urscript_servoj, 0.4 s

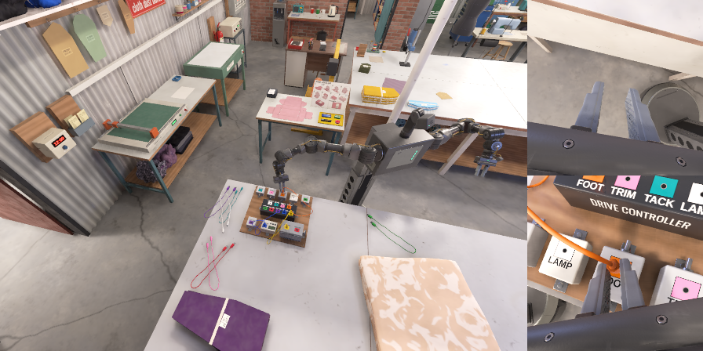R joints 97 133 -111 52 -65 41 15, -42 -799 973, 59 -1 -81, -1 -100 0, 13. L joints 100 107 -74 127 -79 18 86, 335 522 1165, 46 -27 -85, -50 -87 0, 27. Torso joints 833. Base. Camera 975 -1215 2391, -64 17 -75, 26 96 -1
servoj([1.6958, 2.3201, -1.9449, 0.9057, -1.1379, 0.7193, 0.2631]) # right
rq_move(226) # right
servoj([1.7369, 1.8681, -1.2897, 2.2220, -1.3866, 0.3066, 1.5056]) # left
rq_move(193) # left
set_torso([0.833])
set_base([0.000, 0.000, 0.0000])

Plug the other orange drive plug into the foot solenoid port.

servoj([1.7185, 2.3128, -1.9767, 0.8856, -1.1247, 0.7230, 0.2537]) # right
rq_move(255) # right
set_base([0.000, 0.000, 0.0001])
